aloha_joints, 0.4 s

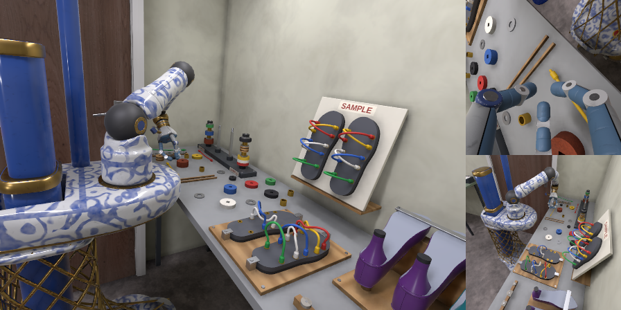R joints -37 61 45 88 -51 97 -1, 302 305 79, 13 -69 -71, -13 70 -71, 21, tips 0 -18 147, 17 10 147, -16 9 146. Torso joints 536. Base. Camera -50 -770 451, 50 82 -29, 86 -50 9
[-0.651, 1.067, 0.785, 1.544, -0.898, 1.702, -0.011, 0.15, 0.000, -0.018, 0.147, 0.017, 0.010, 0.147, -0.016, 0.009, 0.146, 0.536, 0.000, 0.000, 0.000]

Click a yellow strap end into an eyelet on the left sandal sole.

[-0.670, 1.114, 0.758, 1.535, -0.926, 1.665, -0.003, 0.15, 0.000, -0.019, 0.147, 0.016, 0.010, 0.147, -0.016, 0.010, 0.147, 0.536, 0.000, 0.000, 0.000]
